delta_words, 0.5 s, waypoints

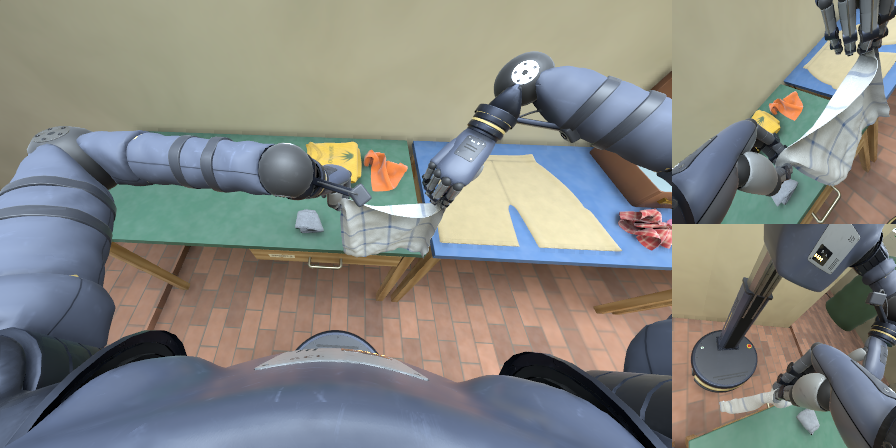R 226 373 290, 0 100 0, -71 0 -70, 0, tips 13 45 125, 22 52 126, 3 50 126, -12 47 122, -28 49 109. L 8 413 305, 8 100 -2, -44 2 -90, 0, tips 14 -45 122, 21 -57 125, 4 -55 124, -13 -52 122, -28 -54 109. Base. Head 3 58. Camera 1526, 0 85 53, 100 0 0

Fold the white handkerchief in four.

R right 24 down 20 near 8 ccw 2t504517494i499488495m501493496r500501500l500500500 L right 8 up 19 near 8 tipaway 1 cw 8 tipleft 5t502494498i500506498m500500500r500499500l500500500 B500500500 E499500
